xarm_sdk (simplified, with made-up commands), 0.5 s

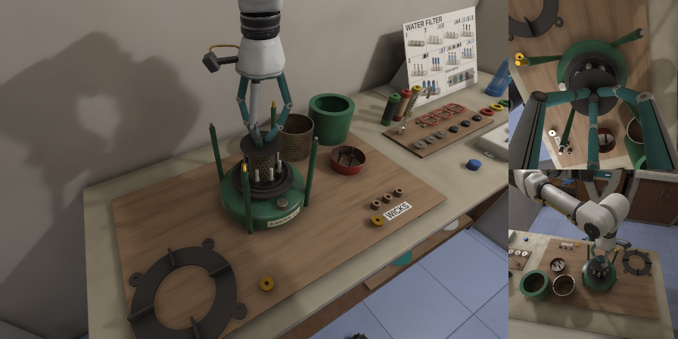R 557 67 1005, 3 1 -100, 72 -69 1, 12, tips 0 -11 199, 12 7 199, -11 7 199. Camera 182 271 1322, 65 -32 -69, -48 -88 -5
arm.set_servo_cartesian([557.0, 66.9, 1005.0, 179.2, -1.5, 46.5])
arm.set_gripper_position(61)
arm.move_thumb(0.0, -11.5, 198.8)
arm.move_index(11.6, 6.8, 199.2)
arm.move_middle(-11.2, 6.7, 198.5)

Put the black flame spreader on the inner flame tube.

arm.set_servo_cartesian([557.6, 66.3, 1024.2, 179.3, -1.5, 43.4])
arm.set_gripper_position(93)
arm.move_thumb(0.0, -15.3, 199.1)
arm.move_index(15.2, 8.8, 199.6)
arm.move_middle(-14.0, 8.4, 198.8)
